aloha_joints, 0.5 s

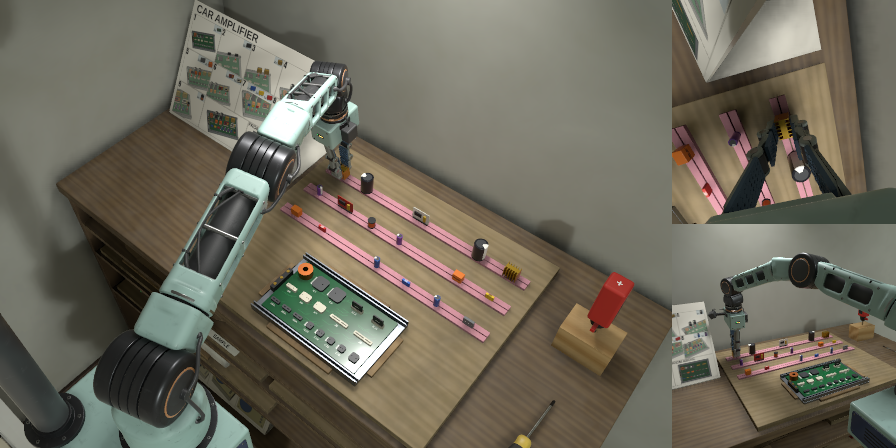R joints -15 72 12 38 -16 64 -65, 726 224 59, 14 0 -99, 99 -2 14, 21. Torso joints 381. Base. Camera -132 -469 1170, 49 41 -77, 63 -77 0
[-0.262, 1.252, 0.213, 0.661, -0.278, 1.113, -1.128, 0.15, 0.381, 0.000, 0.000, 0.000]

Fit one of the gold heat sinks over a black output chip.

[-0.209, 1.070, 0.218, 0.931, -0.272, 1.047, -1.125, 0.08, 0.381, 0.000, 0.000, 0.000]
